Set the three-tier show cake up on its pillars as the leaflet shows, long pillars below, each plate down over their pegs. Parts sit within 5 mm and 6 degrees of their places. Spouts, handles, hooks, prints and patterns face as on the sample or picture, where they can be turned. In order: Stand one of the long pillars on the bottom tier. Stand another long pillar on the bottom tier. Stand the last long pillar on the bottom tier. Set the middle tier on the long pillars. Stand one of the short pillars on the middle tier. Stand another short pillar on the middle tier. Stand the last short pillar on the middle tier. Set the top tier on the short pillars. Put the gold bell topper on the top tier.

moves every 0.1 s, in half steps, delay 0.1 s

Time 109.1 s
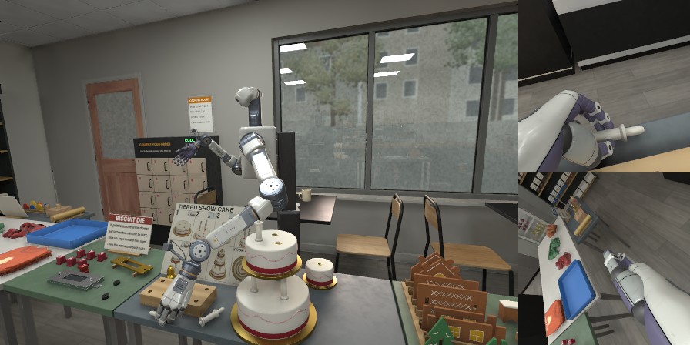C509 R367541693438528427445551566030t555604574i527643597m504653602r483645598l460623585e467570739 L425643441461590519520488597013t514466624i524441625m506436626r490460561l479460555e516562490

L502496502
L502480502r500499497l500500498
L502460502
L502440500498500500500t503488496m500505498r500499498l500499498
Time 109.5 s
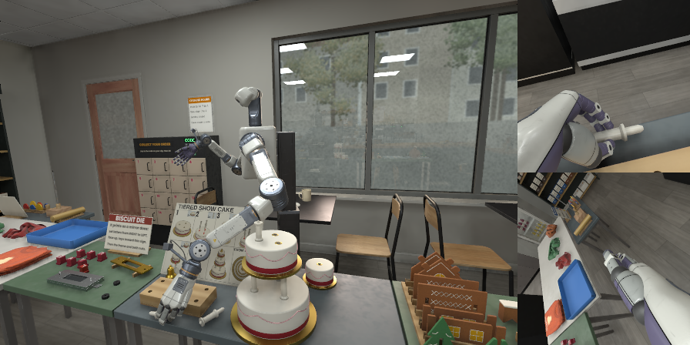C509 R367541693438528427445551566030t555604574i527643597m504653602r483645598l460623585e467570739 L425641441461590519520488597012t515467624i523441625m506440625r490459558l479460553e518560490

L504428501494504497500
L512412500486512496500
L520400503479520495500t502487496r500499499l500499499
L524394504473524492500e556494520
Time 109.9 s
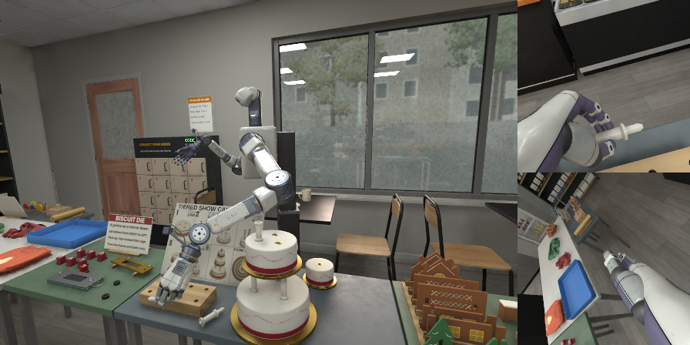C509 R367541693438528427445551566030t555604574i527643597m504653602r483645598l460623585e467570739 L427624441463592515525495597012t516468624i523441625m506440625r490459557l478459551e526551489

L526394502471524492500e554524534
L532398501471524494500t501487496m500504499r499499500e548536542
L538406500471524492500e544536543
L544416501473524492500e538540546
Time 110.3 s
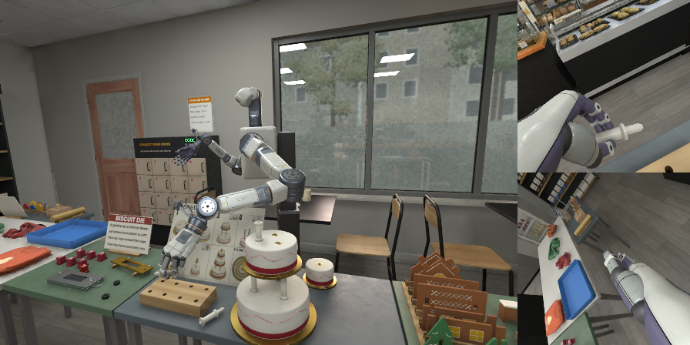C509 R368541693438528427445551566030t555604574i527643597m504653602r483645598l460623585e467570739 L434602441470595500542513590012t515467624i523441625m506439625r490458556l478458551e537557496

L550426501473524492500e533544549
L559434501473524494500e532544555
L565442499473524494500e528544557
L569446500471524492500e531532553
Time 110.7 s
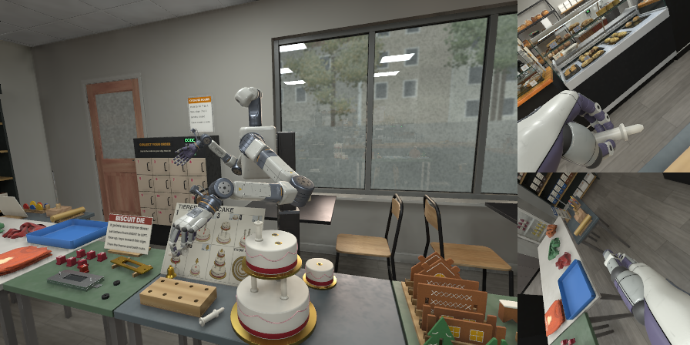C509 R368541693438528427445551566030t555604574i527643597m504653602r483645598l460623585e467570739 L446586440474595485558527577012t515467624i523441625m506439625r490457556l478458551e544566508

L571446500471524492500e531524549
L571446498471524492500e528520545
L571448498471524492500e522516542
L569448500471524492500e515518539
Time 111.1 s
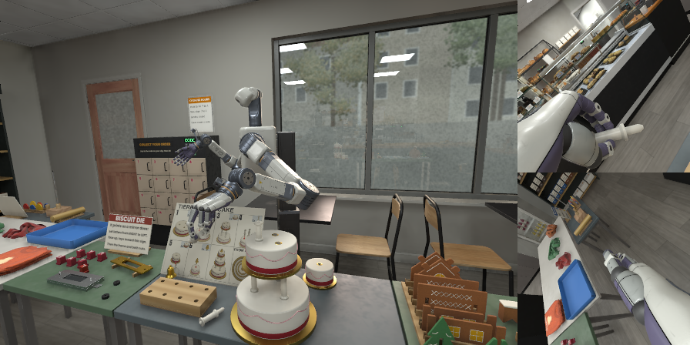C509 R368541693438528427445551566030t555604574i527643597m504653602r483645598l460623585e467570739 L461575440475592470571539558012t515467624i523441625m506439625r490457556l478458551e550570517

L571448500471526492500e521506533
L571448498473526492500e516504527
L573446499473524492500e509506522
L571448498471524492500e511500520
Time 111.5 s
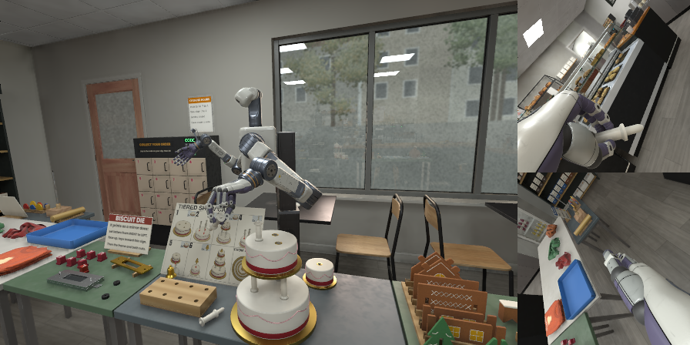C509 R368541693438528427445551566030t555604574i527643597m504653602r483645598l460623585e467570739 L476563439473586456582544535012t515467624i523441625m506439625r490457556l478458551e553572524

L571450498471524492500e518490515
L571448498471524492500
L573450499471524492500
L571454498471524492500
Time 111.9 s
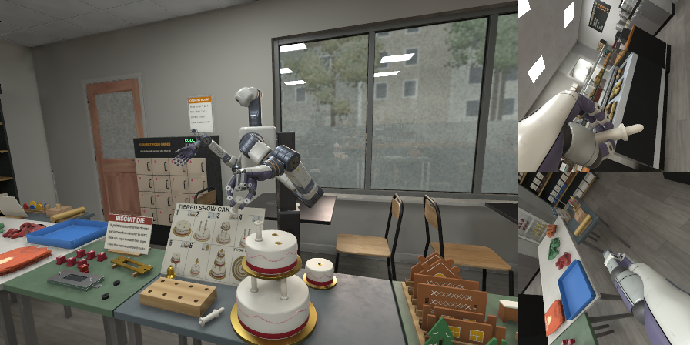C509 R368541693438528427445551566030t555604574i527643597m504653602r483645598l460623585e467570739 L491551438469576443589544511012t515467624i523441625m506439625r490457556l478458551e556570526

L567462498473524492500
L561476497473524492500
L553494498471524492500
L547518499471524492500
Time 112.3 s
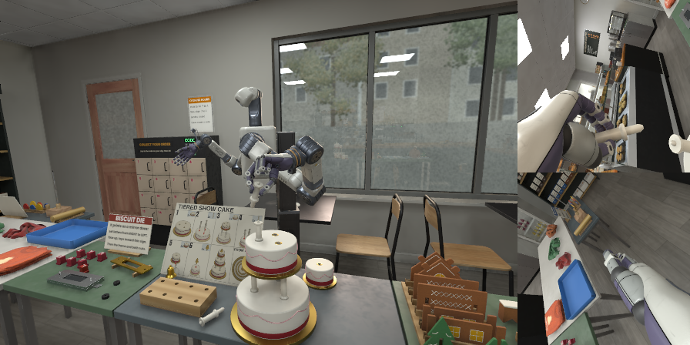C509 R368541693438528427445551566030t555604574i527643597m504653602r483645598l460623585e467570739 L505544437462565434591539486012t515467624i523441625m506439625r490457556l478458551e557569526

L541536498471524492500
L535552497473524492500
L531562498473522492500
L526568500473522492500
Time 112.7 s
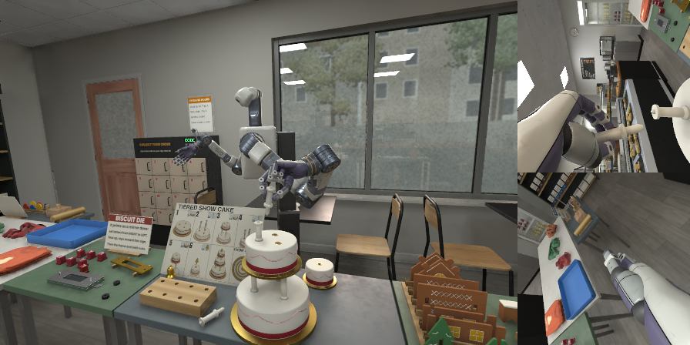C509 R368541693438528427445551566030t555604574i527643597m504653602r483645598l460623585e467570739 L513552437453553430588529462012t515467624i523441625m506439625r490457556l478458551e554574527

L524568500475520492500
L514560498484512496500
L506544499494506497500
L500524500
